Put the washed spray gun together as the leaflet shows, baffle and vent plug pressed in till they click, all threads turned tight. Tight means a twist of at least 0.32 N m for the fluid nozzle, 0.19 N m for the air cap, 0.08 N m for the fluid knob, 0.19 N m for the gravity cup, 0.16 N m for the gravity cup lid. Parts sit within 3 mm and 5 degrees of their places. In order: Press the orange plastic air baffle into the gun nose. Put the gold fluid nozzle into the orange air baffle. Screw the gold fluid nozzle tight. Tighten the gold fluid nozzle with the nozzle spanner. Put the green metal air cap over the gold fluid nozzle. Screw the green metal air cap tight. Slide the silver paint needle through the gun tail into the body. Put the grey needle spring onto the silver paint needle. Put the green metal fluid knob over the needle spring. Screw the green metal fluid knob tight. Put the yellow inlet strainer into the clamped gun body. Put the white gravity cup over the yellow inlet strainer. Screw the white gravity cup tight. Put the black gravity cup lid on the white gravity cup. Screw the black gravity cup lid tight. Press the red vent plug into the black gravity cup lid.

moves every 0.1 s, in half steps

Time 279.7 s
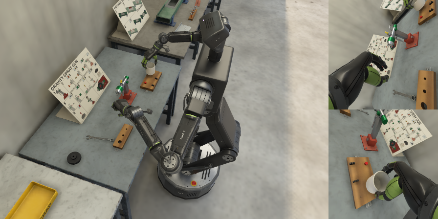C550 R491793596500600500411500455065t515507624i524588625m506587625r490540566l478539559e586741616 L453770464457589514532529410018t515470624i524436625m506437625r490460566l479461560e522742374

Rm500492499r500500497l501501497
Rt501519499i499489500m500490499r500500497
Rr500500497l500500498
Rm500491499r500500497l500500498
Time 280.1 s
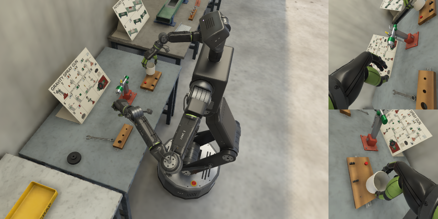C550 R491793596500600500411500455063t515508624i524587625m506586625r490540561l479540555e586741616 L453770464457589514532529410018t515470624i524436625m506437625r490460566l479461560e522742374

Ri499490500r500500497l500500498
hold
R502496499t501520498r500501497l500501498
R501490498
R500480500
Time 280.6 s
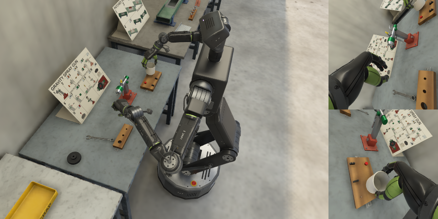C550 R491793596500600500411500455063t515508624i524587625m506586625r490541557l478541552e586740616 L453770464457589514532529410018t515470624i524436625m506437625r490460566l479461560e522742374

R502470501r499501499l500501498
R501462496500498500500
R495452488500496500500
R486444475500492500500r500502499
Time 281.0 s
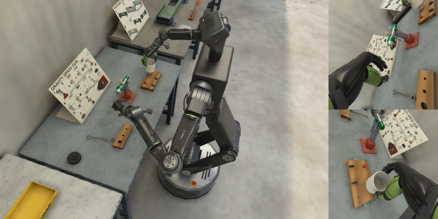C550 R490785595500600500411500454063t515508624i524587625m506586625r490542557l478542551e586738617 L453769464457589514532529410018t515470624i524436625m506437625r490460566l479461560e522742374

R477440458500486500500
R471434444500480500500
R465430434500476500500
R460428428500474500500
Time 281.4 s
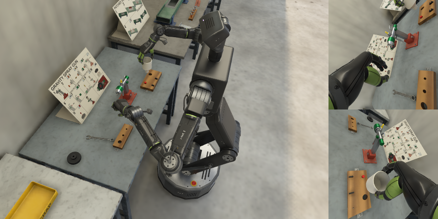C550 R484771584500600500418500442063t515508624i524587625m506586625r490543556l478542551e574740616 L452770464457589514532529410018t515470624i524436625m506437625r490460566l479461560e522742374

R460428428500474500500
R460428428500474500500
R462428429498474499500
R460426428498474499500
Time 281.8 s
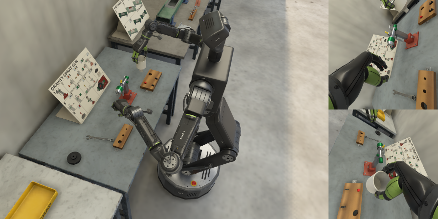C550 R475756569500600500431500427063t515508624i524587625m506586625r490543556l478542551e554739610 L452770464457589514532529410018t515470624i524436625m506437625r490460566l479461560e522742374

R460428428500474500500
R460428428499474502500
R462428429499474502500
R462432431500474500500
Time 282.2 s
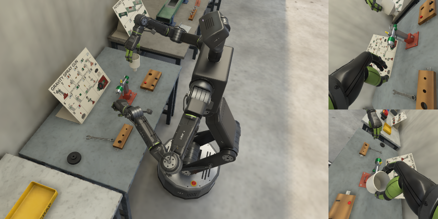C550 R465741553500600500447500415063t515508624i524587625m506586625r490543556l478542551e535731601 L452770464457589514532529410018t515470624i524436625m506437625r490460566l479461560e522742374

R460438428500474500500
R458448423499476502500
R455462418499476502500
R458478421500476500500
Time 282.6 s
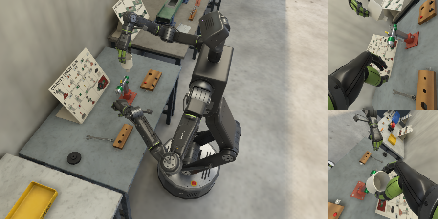C550 R456730536500600500464500407063t515508624i524587625m506586625r490543556l478542551e519721586 L452770464457589514532529410018t515470624i524436625m506437625r490460566l479461560e522742374

R464496429499480502500
R472510446499484502500
R482520468499490502500
R494520486
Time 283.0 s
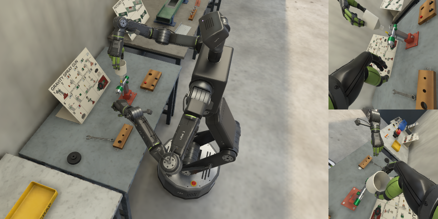C550 R448732524500600500477500403063t515508624i524587625m506586625r490543556l478542551e512718574 L452770464457589514532529410018t515470624i524436625m506437625r490460566l479461560e522742374

R501516498
R503508503
R504502501
hold
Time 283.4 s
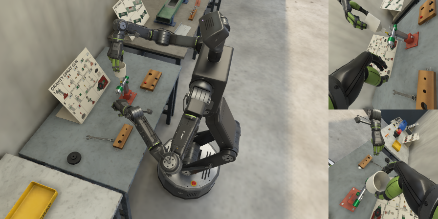C550 R448735524500600500476500403063t515508624i524587625m506586625r490543556l478542551e512720574 L453770464457589514532529410018t515470624i524436625m506437625r490460566l479461560e522742374

hold
hold
hold
R503498503
R505498506
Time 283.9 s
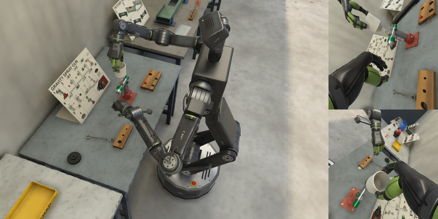C550 R448735523500600500476500403063t515508624i524587625m506586625r490543556l478542551e512720574 L452770464457589514532529410018t515470624i524436625m506437625r490460566l479461560e522742374

hold
hold
hold
R502498501
R501500502
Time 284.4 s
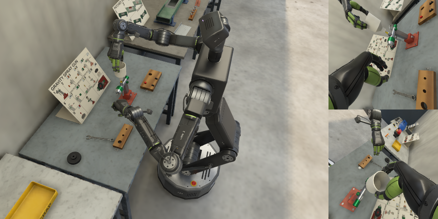C550 R448735524500600500476500403063t515508624i524587625m506586625r490543556l478542551e512720574 L452770464457589514532529410018t515470624i524436625m506437625r490460566l479461560e522742374

R501504502500498500500
R503506503
R504506501
R503506503
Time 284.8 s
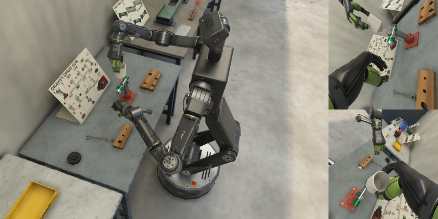C550 R448737524500600500477500403063t515508624i524587625m506586625r490543556l478542551e512721574 L452770464457589514532529410018t515470624i524436625m506437625r490460566l479461560e522742374

R504508501
R504508501
R504508501
R503508503
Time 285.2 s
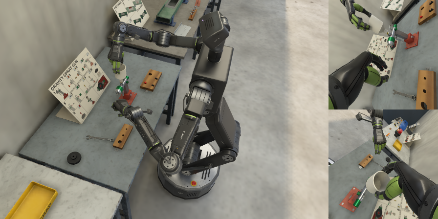C550 R448739524500600500477500403063t515508624i524587625m506586625r490543556l478542551e513722575 L452770464457589514532529410018t515470624i524436625m506437625r490460566l479461560e522742374

R502508501
R502508501
R504508501
R503508503e503500505
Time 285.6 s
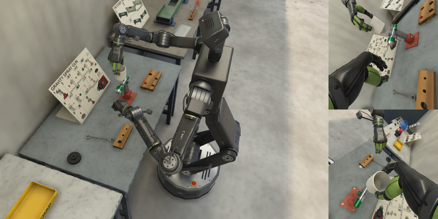C550 R448741524500600500477500403063t515508624i524587625m506586625r490543556l478542551e513724575 L452770464457589514532529410018t515470624i524436625m506437625r490460566l479461560e522742374

R503508503
R504508501t503520498i498490500
R504496501
hold
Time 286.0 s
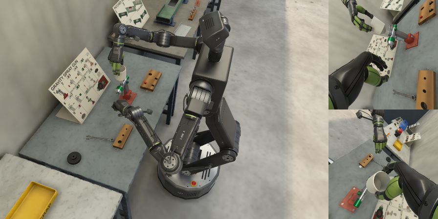C550 R448742524500600500477500403063t515508624i523587625m506586625r490543556l478542551e513723575 L452770464457589514532529410018t515470624i524436625m506437625r490460566l479461560e522742374

hold
R504498501
hold
hold
R504498501500512500500
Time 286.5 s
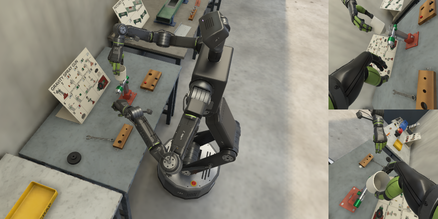C550 R448742524500600500476500403063t515508624i523587626m506586625r490543556l478542551e513723575 L452770464457589514532529410018t515470624i524436625m506437625r490460566l479461560e522742374

R504500501501548498500
R504500501502582499500
R504500501502596501500t501520498i499490500
R504500501502598501500
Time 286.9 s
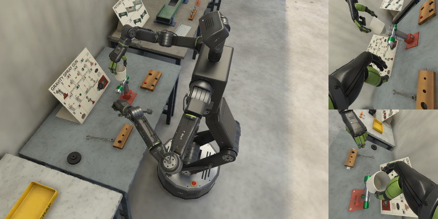C550 R448742524500600500427500432063t515508624i523587626m506586625r490543556l478542551e518727582 L453770464457589514532529410018t515470624i524436625m506437625r490460566l479461560e522742374

R504500499502596501500
R502500501502596501500
R502500501500582500500
R502500501500546500500
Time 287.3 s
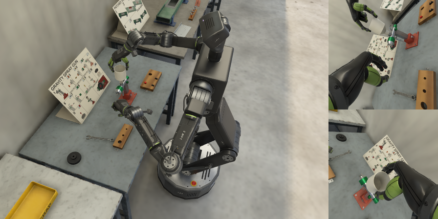C550 R448742524499600499401499488063t514508624i523587626m506586625r490543556l478542551e517728581 L453770464457589514532529410018t515470624i524436625m506437625r490460566l479461560e522742374

hold
hold
R500500500501500498500t502517499i499492500m500493499
Rt501507500i500497500m500497500
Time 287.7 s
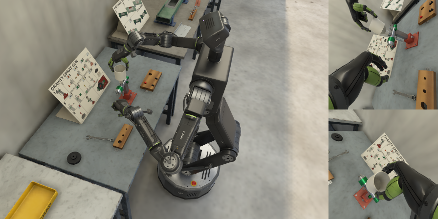C550 R448742524500600499400500490064t514508624i523586626m506586625r490543556l478542551e517727580 L453770464457589514532529410018t515470624i524436625m506437625r490460566l479461560e522742374

R502500501t500499500i500501500m500501500
Rt500498500i500503500m500503500
Rt500496500i500505500m500505500
Rt501494500i500506500m500506500r500498504l500499503
Ri500503500r500499503
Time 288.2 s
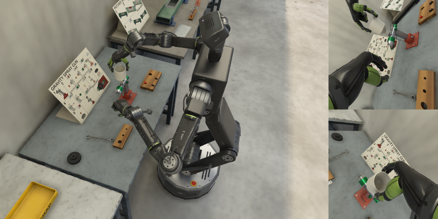C550 R448742524500600499401500490074t514502624i523592626m506591625r490543557l478542551e517727580 L452770464457589514532529410018t515470624i524436625m506437625r490460566l479461560e522742374

Rt501498500r500498507l501498506
Rt500497500i500503500m500503500r500500504l500499503
R501498502500488500500t500498500r500500504
R498498499500472500500r500500502l500500502
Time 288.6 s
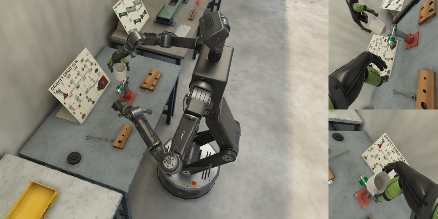C550 R448742524500600500401500487082t515498624i523595626m506595625r490541563l478540556e517727581 L452770464457589514532529410018t515470624i524436625m506437625r490460566l479461560e522742374

R489498474500464500500r500500502
R479498442500462500500
R472498431500464500500r500499501l501500501
R465496440499464502500r500499501l501500501
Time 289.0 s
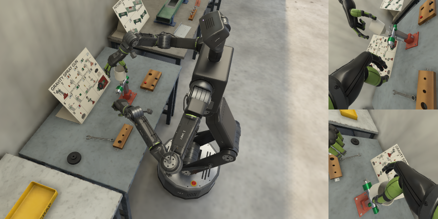C550 R445742516501600500407501463089t516492623i523596626m506595625r490541565l478540558e513726574 L453769464457589514532529410018t515470624i524436625m506437625r490460566l479461560e522742374

R457496462499464502500t497508501
R452498486498464501500t495508501l500500501
R455498510498464501500t493506501
R464500529499464502500t490502500
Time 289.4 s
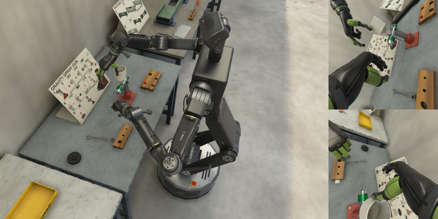C550 R434742508501600500422501437078t520503625i523596626m506595625r490540566l479540559e509722565 L452770464457589514532529410018t515470624i524436625m506437625r490460566l479461560e522742374

R484498541499464502500t491498500
R504498549499462502500t493494499
R527498551500464500500t497492499
R545500544500464500500t500490498
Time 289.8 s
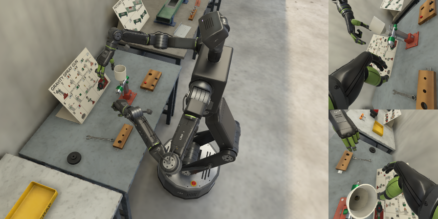C550 R433742517500600500441500419076t508504625i523596626m506595625r490540566l478540559e510720567 L452770464457589514532529410018t515470624i524436625m506437625r490460566l479461560e522742374

R561498528500464500500t504491499
R572498510498464499500t507493499
R574498490498464499500t509496500
R569496470500466500500t510500501
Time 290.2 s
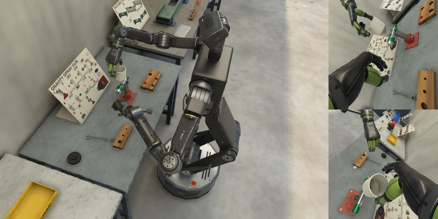C550 R447743521500600500466500406088t510492623i523596626m506595625r490540566l478540559e513726574 L453769464457589514532529410018t515470624i524436625m506437625r490460566l479461560e522742374

R551496454501476498500t508503501
R529498444501488498500t505505501
R503498440t501507501
R483498445t497507501
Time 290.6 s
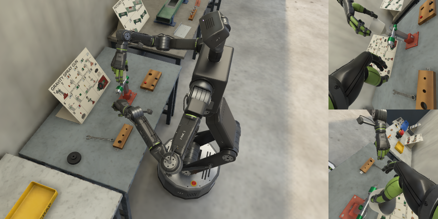C550 R454743511500600500477500403088t521492623i523596626m506595625r490540566l478540559e512727570 L453769464457589514532529410018t515470624i524436625m506437625r490460566l479461560e522742374

R464498458t494507501
R451498475t492505501e478462452
R444500498t489502501e485452466
R445500517t489499500e487446473
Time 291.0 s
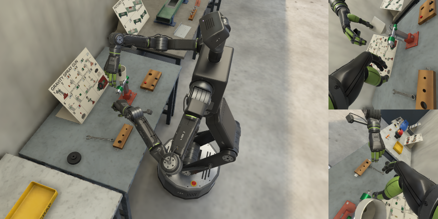C550 R444742503501600500477500403076t519504625i523596626m506595625r490540566l478540559e508720561 L452770464457589514532529410018t515470624i524436625m506437625r490460566l479461560e522742374

R455498539t491496499e491450487
R470498552t495493498e497460503
R490498562t498491498e502480523
R511496562t502490499e511500543
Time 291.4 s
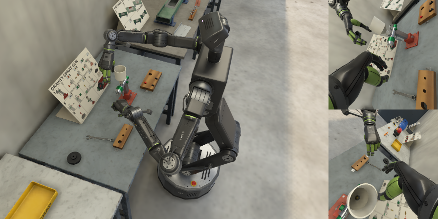C550 R437743512500600500477500403077t508503624i523596626m506595625r490540566l478540559e507712562 L452770464457589514532529410018t515470624i524436625m506437625r490460566l479461560e522742374

R531496553t504491499
R547498539t507492500
R556498516t509496500
R559498496t510500501
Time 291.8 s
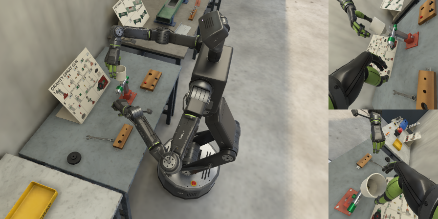C550 R445743520500600500477500403089t510491623i523596626m506595625r490540566l478540559e512717575 L452769464457589514532529410018t515470624i524436625m506437625r490460566l479461560e522742374

R551498475t509503501
R541498460t506506501
R521498448t503508501
R502498442t500508501
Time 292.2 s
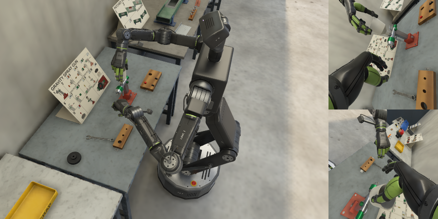C550 R454743513500600500477500403087t521493623i523596626m506595625r490540566l478540559e514720577 L453769464457589514532529410018t515470624i524436625m506437625r490460566l479461560e522742374

R482498447t497507501
R464498460t494506501
R450498477t492504501
R443500496t491501500
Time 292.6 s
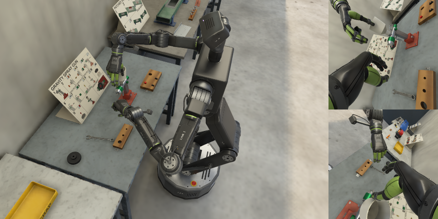C550 R447743503501600500477500403078t521503625i523596626m506595625r490540566l478540559e509717566 L453770464457589514532529410018t515470624i524436625m506437625r490460566l479461560e522742374

R446500520t490498500
R455500539t492495499e491470472
R472500554t495493499e498468499
R490498562t498491499
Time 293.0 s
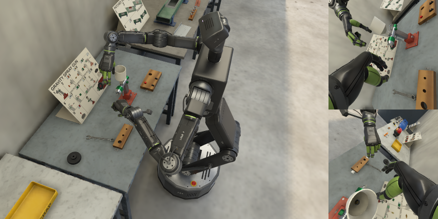C550 R437743509501600500477500403075t509505625i523596626m506595625r490540566l478540559e507711561 L452770464457589514532529410018t515470624i524436625m506437625r490460566l479461560e522742374

R511498562t502490499
R532500555t505490499
R547498539t508493499
R557498519t510496500
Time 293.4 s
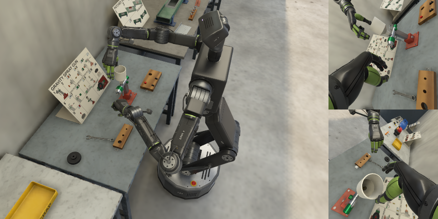C550 R441743519500600500477500403086t507495623i523596626m506595625r490540566l478540559e511714573 L452770464457589514532529410018t515470624i524436625m506437625r490460566l479461560e522742374

R542496506t509501500
R518496501t508504501
R504498499t505505501
Rt503505501
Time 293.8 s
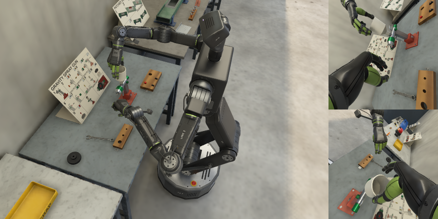C550 R447743520500600500477500403088t517492623i523596626m506595625r490540566l478540559e513716578 L453770464457589514532529410018t515470624i524436625m506437625r490460566l479461560e522741374

Rt502506501
Rt501507501
R518498487t500508501
R537498471t499508501e506504514
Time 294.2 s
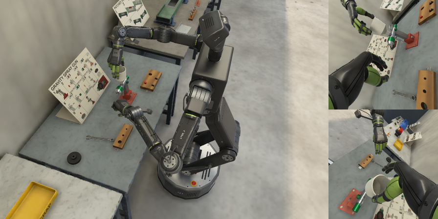C550 R449743520500600501477501403087t518493623i523596626m506595625r490540566l478540559e514716578 L452770464457589514532529410018t515470624i524436625m506437625r490460566l479461560e522741374

R537498452t498509502
R522498440t497510502
R496498441t495511502
R472500446t493509501
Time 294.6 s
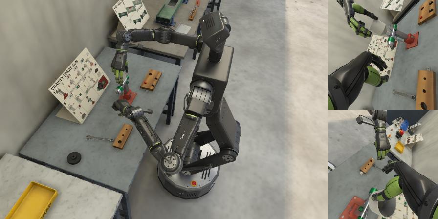C550 R454743509500600500477500403081t521499625i523596626m506595625r490540566l478540559e513717576 L453769464457589514532529410018t515470624i524436625m506437625r490460566l479461560e522742374

R454500464t492506500
R444500484t491502499
R445498509t493498499
R450498529t495495499
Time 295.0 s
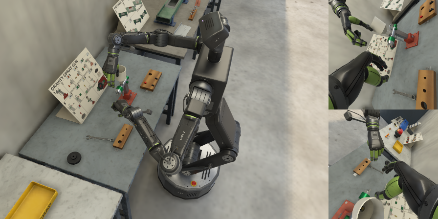C550 R442743504501600500477501403073t513507625i523596626m506595625r490540566l478540559e508713564 L452770464457589514532529410018t515470624i524436625m506437625r490460566l479461560e522742374

R466498546t498492499
R485498558t500491499
R507498560t502490499
R531496557t504490499e518510561
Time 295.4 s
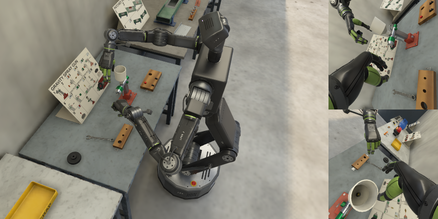C550 R437744513500600500477500403078t509503624i523596626m506595625r490540566l478540559e508712565 L452770464457589514532529410018t515470624i524436625m506437625r490460566l479461560e522742374

R551496552t507492500e529516579
R565496548t509495500
R552500530t508498500
R522498511t502503500
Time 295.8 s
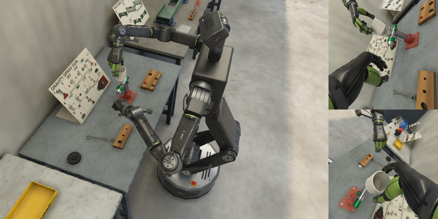C550 R448743524499600500477500403087t516493624i523596626m506595625r490540566l478540559e515716580 L453769464457589514532529410018t515470624i524436625m506437625r490460566l479461560e522742374

Rt499504501
R500498500t498507501i500498500m500496500
Rt499507500i500496499m500495500
Rt500505500i500496500m500495500
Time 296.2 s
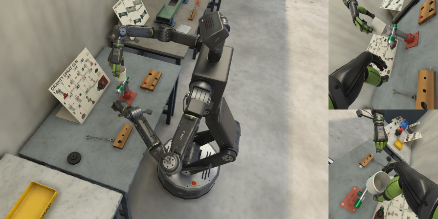C550 R448744524500600500477501403080t515499625i523594626m506593625r490540566l478540559e515716580 L452770464457589514532529410018t515470624i524436625m506437625r490460566l479461560e522742374

Rt500504500i500495500m500495500
Rt500505500i500494500m500495500
Rt500505500m500495500
Rt500505500i500495500m501500500
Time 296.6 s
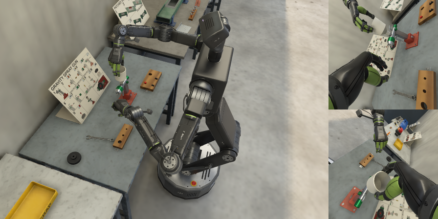C550 R448743524500600500477500403067t515505624i523588625m506588625r490540566l478540559e515716580 L453769464457589514532529410018t515470624i524436625m506437625r490460566l479461560e522742374

Rt500502500i500499500m500499500
Rt500509500i500496500m500496500r500500499l500500499
Rt500516499i500493500m500492499r500500497l501500497
R504498501500502500500t500518499i500491500m500491499
R504498501500534500500t500519499i499490500m500490499r500500497l501501498
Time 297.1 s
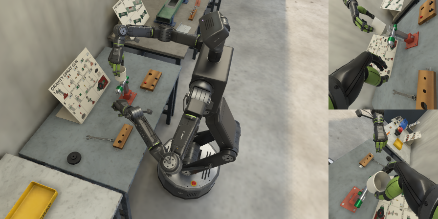C550 R448743524500600501473501404064t515507624i524586625m506586625r490540563l479540557e515716581 L452770464457589514532529410018t515470624i524436625m506437625r490460566l479461560e522742374

R503498503500572500500i499490500r500500497l500500498
R503498503499568502500t502519499l500500498
R501498502499534502500t504519499r500500497l500500498
hold
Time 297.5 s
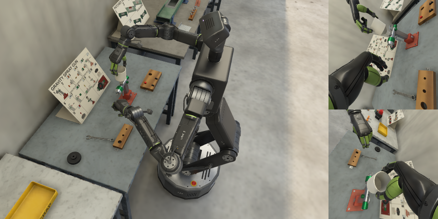C550 R448743524500600500440500420063t512508624i525586625m507587625r490540560l479540554e519717588 L453769464457589514532529410018t515470624i524436625m506437625r490460566l479461560e522742374

Rt507518499m499489499r500501497l500501498
Lt500501500m500499500
Rt503509500i499496500m499495499r500500499 L500498500500498500500
Rt499500500i500501500m500501500r500499501l500499501 L495500494501496498500i500499500
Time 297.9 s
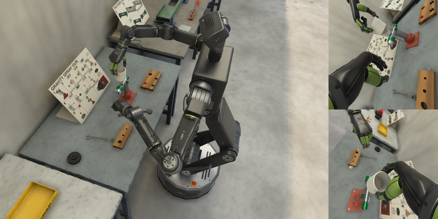C550 R448743524500600500441500420064t513507624i525586625m507587625r490541558l478541552e519717587 L452770464457589514533530410019t515471624i524436625m506436625r490460566l479461560e522742374

Rt499499500i500501500m500502500 L489506486501492496500t500502500i500497500m500498500
Rt499500500m500501500r500500501 L481510478502486494500t500501500i500499500m500499500
Rt499498500i500502500m500502500 L473514471502482492500t500504500i500496500m500496500
Rt499499500 L468518466502480492500t500501500i500499500m500499500
